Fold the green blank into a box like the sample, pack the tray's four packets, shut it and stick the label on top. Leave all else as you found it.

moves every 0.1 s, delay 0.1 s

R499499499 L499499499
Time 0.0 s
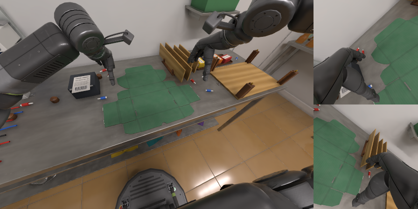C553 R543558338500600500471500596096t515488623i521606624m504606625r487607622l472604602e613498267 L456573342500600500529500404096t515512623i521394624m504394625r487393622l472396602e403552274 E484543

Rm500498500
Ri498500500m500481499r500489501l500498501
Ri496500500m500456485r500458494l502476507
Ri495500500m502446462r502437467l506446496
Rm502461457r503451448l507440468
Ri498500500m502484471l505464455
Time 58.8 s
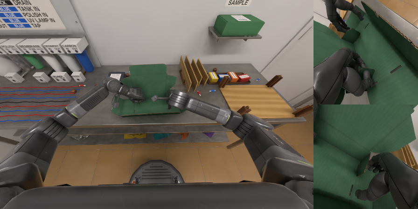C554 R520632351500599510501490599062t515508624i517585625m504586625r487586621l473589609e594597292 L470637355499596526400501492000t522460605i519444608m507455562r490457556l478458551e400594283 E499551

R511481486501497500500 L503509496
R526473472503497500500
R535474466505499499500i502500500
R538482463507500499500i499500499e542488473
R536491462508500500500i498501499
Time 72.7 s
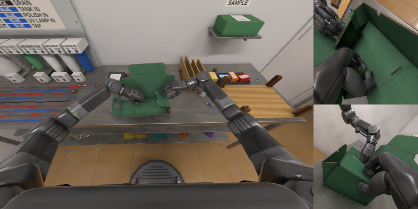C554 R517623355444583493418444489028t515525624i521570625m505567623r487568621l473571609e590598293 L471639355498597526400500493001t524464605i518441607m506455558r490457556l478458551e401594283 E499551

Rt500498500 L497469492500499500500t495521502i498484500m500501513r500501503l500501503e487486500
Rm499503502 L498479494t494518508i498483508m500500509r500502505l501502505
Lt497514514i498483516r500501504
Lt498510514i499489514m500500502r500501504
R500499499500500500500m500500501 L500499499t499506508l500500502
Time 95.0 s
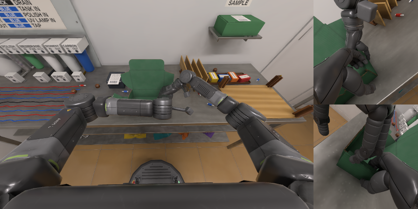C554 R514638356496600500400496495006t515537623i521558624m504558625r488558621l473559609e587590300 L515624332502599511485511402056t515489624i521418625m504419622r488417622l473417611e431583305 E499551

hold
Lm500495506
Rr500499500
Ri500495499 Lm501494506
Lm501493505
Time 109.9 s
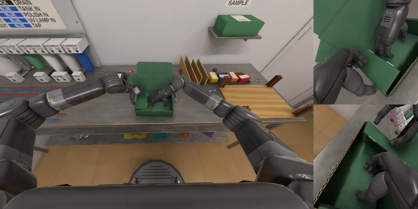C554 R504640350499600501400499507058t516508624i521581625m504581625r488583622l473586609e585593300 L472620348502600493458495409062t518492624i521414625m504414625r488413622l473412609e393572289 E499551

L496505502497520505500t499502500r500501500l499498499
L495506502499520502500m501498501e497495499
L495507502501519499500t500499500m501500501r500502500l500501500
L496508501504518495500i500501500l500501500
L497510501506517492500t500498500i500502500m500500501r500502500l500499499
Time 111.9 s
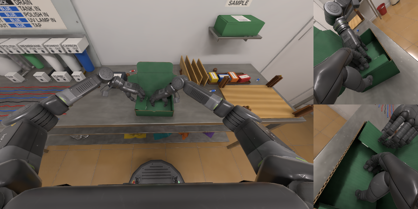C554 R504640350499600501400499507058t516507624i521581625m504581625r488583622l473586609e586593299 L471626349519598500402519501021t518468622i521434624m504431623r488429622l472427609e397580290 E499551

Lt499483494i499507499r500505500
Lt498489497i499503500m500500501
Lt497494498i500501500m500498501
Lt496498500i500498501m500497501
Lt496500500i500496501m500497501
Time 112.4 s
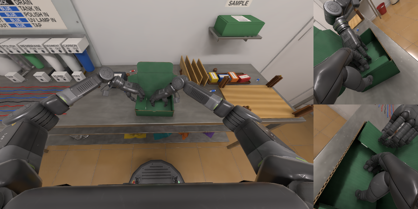C554 R505640351499600501400499507058t516507624i521581625m504581625r488583622l473586609e586593300 L472626350518598500402518501018t518468623i521436624m504433624r488435622l472432609e398580290 E499551

Lt496500500i500496501
Lt497500499i500497500m500498500
Lt498500500m500499500
hold
Lt499500500i500499500
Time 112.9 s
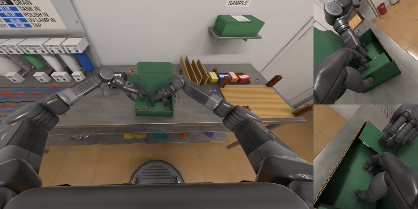C554 R504640350499600501400499507058t516508624i521581625m504581625r488583622l473586609e585593300 L472626350518598500402518501027t515473624i521432625m504430625r488435622l472432609e398580290 E499551

hold
L501504503500500503500t500495499i500501500
L502509505500500509500t501493499i500503500m500501500e506492509
L502513506500500515500
L502515505500500518500r500502499l501501500
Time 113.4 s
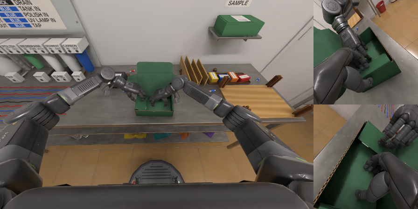C554 R504640351499600501400499507058t516508624i521581625m504581625r488583622l473586609e585593300 L472627350514599501401514501026t515472624i521432625m504430625r488435622l472432609e398579291 E499551

L501517504500500516500t500495499i500502500m500501500r500501500l501502500
L499519503500499507500t500494499i500503499m500502500r500501500
L496520502500499499500t500493498i500504499m500502500
L494518501499500493500t500492498i500504499m500502500r500501500l500501500
L494515501499500492500t500492498i500505500m500502500r500502499
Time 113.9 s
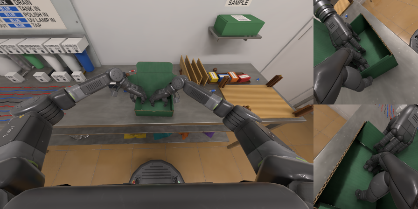C554 R504640350499600501400499507058t516508624i521581625m504582625r488583622l473586609e585593300 L471634351497600501400497500021t515469623i521434624m504432625r488435622l473434609e402577295 E499551

L495510501499500494500t500492498i500505499
L497507502t501491498i500507498m500503499r500503499l500501500
Lt501491498i500508498m500503499r500502500
Lt501491497m500503499
Lt501489497i499508498m500503499r500502500l500501500
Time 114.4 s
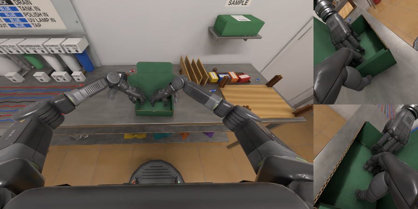C554 R504640351499600501400499507058t516508624i521581625m504582625r488583622l473586609e585593300 L470636352505600501400505501016t515465623i521435624m504434624r488436621l473435609e401580293 E499551

Lt501488496i499509497m500504499r500503499
Lt501488496i499510497r500504499
Lt501487496
Lt501486496i500510498m500504499
Lt501485495i500511497
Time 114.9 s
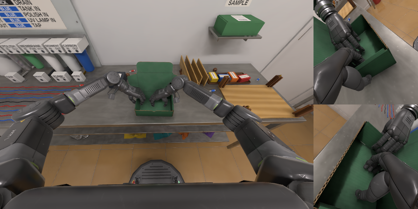C554 R504639351499600501400499507058t516508624i521581625m504582625r488583622l473586609e585593300 L470636351505600500400505501013t515464622i520436624m504435624r487436621l473436609e401580293 E499551

Lt502483494i500512496m501505498l500501500
hold
Lt502481493i499513496m500506498r501504499l500501500
hold
Lt502480492i499514495
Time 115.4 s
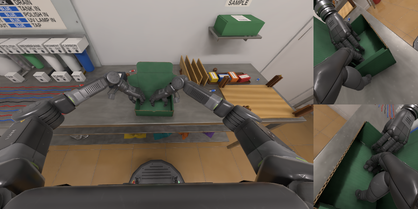C554 R504639350499600501400499507058t516508624i521581625m504582625r488583622l473586609e585593300 L470636351505600500400505501011t515463622i521437624m504437624r487437621l473437609e401580293 E499551

R504508498
R504486498 Lt502478491i500515495m501506498r500504499
R502468496499502501500e510486504
R499456493500507501500 Lt502478490i500516494m500507497r500505499l500501500
R497464485500512501500 Lt502478490i499517494m500507497
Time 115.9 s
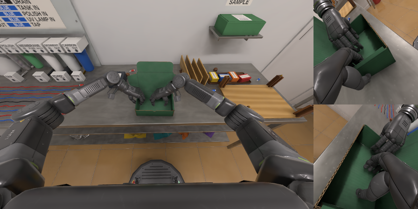C554 R505634349499600500400499508057t515510624i521583625m504583626r488583622l473586609e587591299 L470637351505600500400505501008t515461622i521438624m504438624r488438621l473437609e401580291 E499551

R496478484500513501500 Lt502477490i499518493m500508497r501505498l500502500
Lt503476489r501506498
R500498497 Lt503475488i499518493
R501500499500500500500 Lt503473487i499519492m500508496
hold
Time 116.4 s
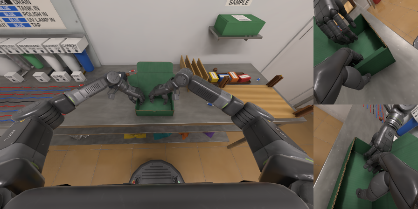C554 R504624344498600501402498522057t515511624i521583625m504583626r488583622l473586609e592588299 L470637351505600500400505501006t515461622i521440624m504439624r488439621l472439609e401580292 E499551

hold
R501499499 L501499499
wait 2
R500499499
L500499499i497519492l501502500
R500498498500501500500 L500500499
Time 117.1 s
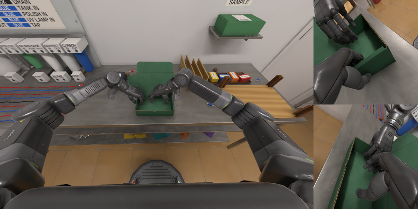C554 R504624344498600501402498522057t515511624i521583625m504583626r488583622l473586609e592588298 L470637351505600500400505501006t516460622i523440624m504439624r488439621l473439609e401580291 E499551

R498496495500505500500 L500501498
R497493490500509501500 L500502497
R495490483500515501500
R495487478500519501500
R494486476501521501500 L500502498t503475488
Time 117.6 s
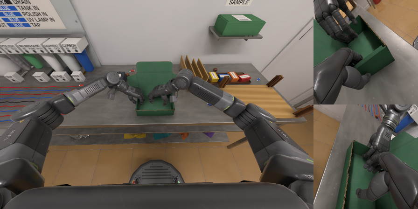C554 R503622340498600501406498533057t515511624i521583625m504583626r488583622l473586609e594589297 L470637350505600500400505501005t515460622i521439625m503439624r488440621l473440609e401580291 E499551

R493486477501521501500
R491488479500521501500
R487491482500520500500
R480496487500520500500
R475499492500520500500
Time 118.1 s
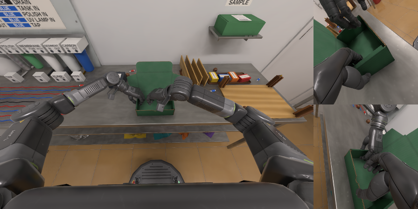C554 R499616330497600503423496564057t515511624i521583625m504583626r488583622l473586609e592592296 L470637351505600500400505501005t515460622i520439625m503439624r488440621l473440609e400580291 E499551

R472501495500520501500
R471502496501520500500 Lt502476489i499520491l500501500
R471503496501519500500
R470502496501519500500
R471503496501519501500
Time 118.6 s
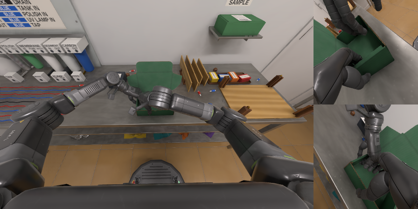C554 R485617328498600504450495586057t515511624i521583625m504583626r488583622l473586609e573597300 L470637350505600500400505501005t515459622i518439624m503439624r488440621l473440609e401580291 E499551

R471503497501519501500
R471503497501520501500e455499501
R474501497501518500500e460493503
R484500497e476493503
R495499498501503500500 Lt503477489m501508497l499500499
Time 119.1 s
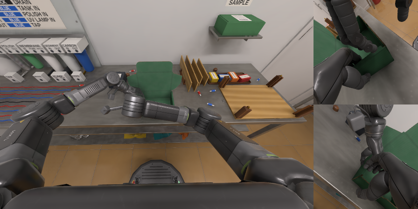C554 R471618326499600506481494598057t515511624i521583625m504583626r488583622l473586609e551598300 L470637350505600500400505501005t514459622i518439624m503439624r488440621l473440609e401580291 E499551

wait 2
Ll500502500
Lr500504499l501501500
hold
R501499499 Ll501499500
hold
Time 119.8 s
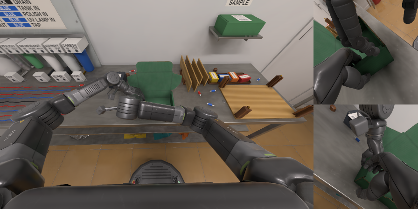C554 R469618326499600507483493598057t515511624i521583625m504583626r488583622l473586609e549597301 L470637351505600500400505501004t514459622i518440624m504440624r488440621l472440609e401580291 E499551

Lr500505498l500501500
R502499499
hold
Lt502478490i502519492l501500500
R503503499500499500500 Lt501485494i503515494m501505497r501503499l500499500
R505508498500497500500 Lt501490497i503512496m501504498
R507511498500496500500 Lt500494498i501510497m500502499r500502500
